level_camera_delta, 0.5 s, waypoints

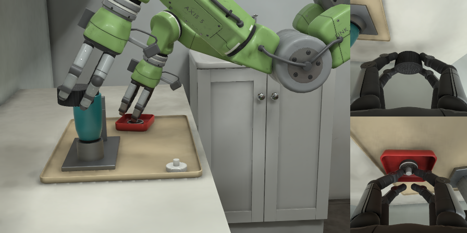R -125 343 1324, -43 90 7, -15 0 -99, 21, tips 18 -17 146, 18 19 146, -18 13 144, -18 -13 144. L -169 185 855, -49 87 -4, 9 1 -100, 43, tips 19 29 146, 18 -29 145, -18 -29 146, -18 29 146. Base. Camera 384, -1 26 97, 100 2 0

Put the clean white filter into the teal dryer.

R509473476500493500499t500499500i500499500m500504501r500496501 L500500500500500500485t500475492i502538484m502538484r502462483 B500500500
